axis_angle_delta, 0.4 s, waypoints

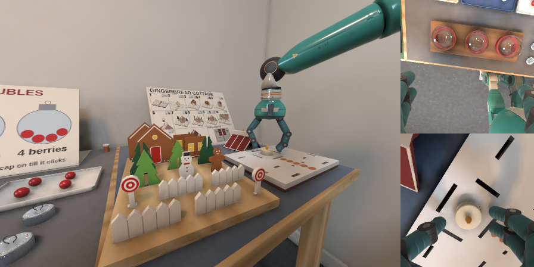R 400 -481 51, -1 -1 -100, -85 -53 1, 54, tips 0 -36 145, 12 35 147, -12 36 147. L 355 323 296, 0 0 -100, 0 -100 0, 126, tips 0 75 145, 12 -74 147, -12 -74 147. Base. Head -34 10. Camera 168 -52 168, 81 -55 -18, -56 -83 0

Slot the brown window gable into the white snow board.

right position: 0.1 0.2 1.0; gripper: 4.7; thumb: 0.0 0.5 0.0; index: 0.0 -0.6 0.0; middle: 0.0 -0.6 0.0
left position: 0.0 0.0 0.0
head: -0.1 0.1
